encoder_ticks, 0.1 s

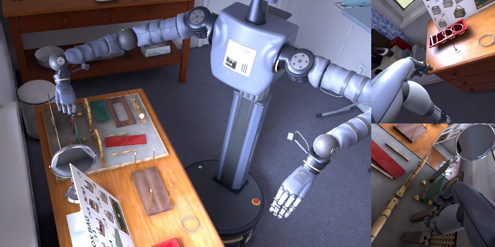R joints 47 55 -38 49 100 -78 -81, 559 -493 111, 0 0 -100, 51 86 0, 5, tips 15 32 124, 16 60 125, 6 44 70, -10 40 62, -21 40 56. L joints 46 94 -56 117 76 -44 20, 461 419 223, 0 0 -100, -99 17 0, 96, tips 15 12 123, 21 -106 124, 4 -106 125, -13 -107 122, -28 -104 102. Torso joints 760. Base. Camera 1311 552 1202, -63 -40 -67, -60 79 9
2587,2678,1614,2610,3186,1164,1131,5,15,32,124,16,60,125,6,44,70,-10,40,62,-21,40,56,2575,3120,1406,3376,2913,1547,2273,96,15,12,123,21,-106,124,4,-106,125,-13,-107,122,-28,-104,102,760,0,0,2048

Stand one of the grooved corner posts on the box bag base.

2587,2678,1614,2610,3186,1164,1131,0,15,40,122,17,53,123,6,44,67,-10,40,59,-21,40,54,2575,3120,1406,3376,2913,1547,2273,96,15,12,123,21,-106,124,4,-106,125,-13,-107,122,-28,-104,102,760,0,0,2048
